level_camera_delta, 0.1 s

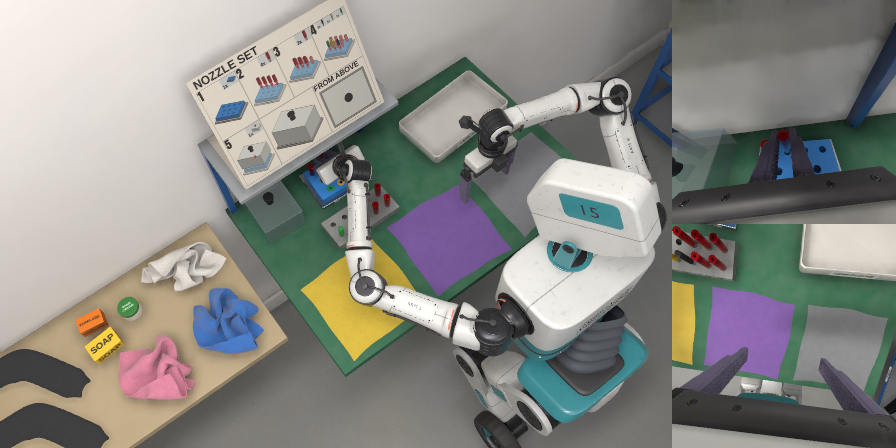R 244 1589 935, 0 100 0, 81 0 58, 128. L -201 1668 1096, -45 64 62, 81 0 59, 18. Base. Camera 1763, -8 88 46, 100 9 0

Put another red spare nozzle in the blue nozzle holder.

R500500500 L500505500500500500493 B500500500
